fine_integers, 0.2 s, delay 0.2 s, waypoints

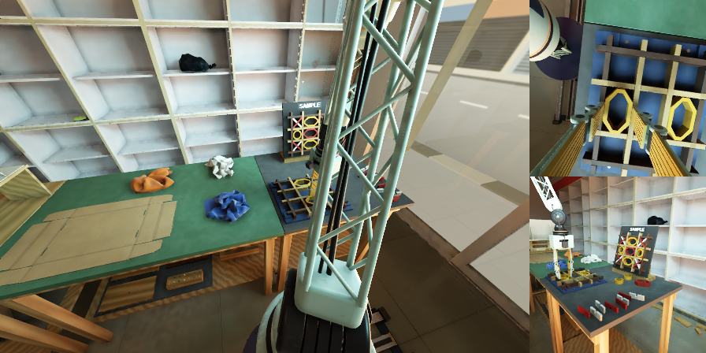R 257 -474 61, 0 0 -100, 83 -56 0, 58. Base. Camera 37 145 651, 52 -59 -61, -75 -66 0
25717,-47404,6053,27762,14703,-1,5778,0,0,0

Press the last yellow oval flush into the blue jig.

25655,-47324,5915,27772,14577,81,6506,21,22,0
